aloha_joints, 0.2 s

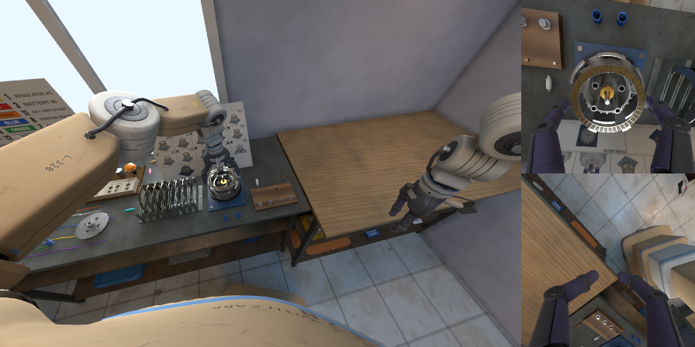R joints 111 47 -117 113 -73 8 -3, 362 -324 992, 0 0 -100, -92 38 0, 27, tips 0 -22 146, 0 22 146. L joints 89 4 -121 38 -68 23 69, 513 225 904, 0 0 -100, -50 87 0, 115, tips 0 66 147, 0 -65 148. Torso joints 575. Base. Head 8 49. Camera 96 9 1441, 64 9 -76, 14 -99 0
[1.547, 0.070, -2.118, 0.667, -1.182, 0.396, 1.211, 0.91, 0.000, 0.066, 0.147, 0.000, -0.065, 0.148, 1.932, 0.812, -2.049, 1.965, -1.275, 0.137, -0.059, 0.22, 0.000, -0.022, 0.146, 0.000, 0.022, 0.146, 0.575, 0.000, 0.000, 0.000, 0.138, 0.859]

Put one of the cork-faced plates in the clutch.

[1.561, 0.100, -2.104, 0.759, -1.171, 0.360, 1.158, 0.79, 0.000, 0.058, 0.148, 0.000, -0.053, 0.150, 1.932, 0.812, -2.049, 1.965, -1.275, 0.137, -0.059, 0.22, 0.000, -0.021, 0.145, 0.000, 0.022, 0.146, 0.575, 0.000, 0.000, 0.000, 0.135, 0.860]
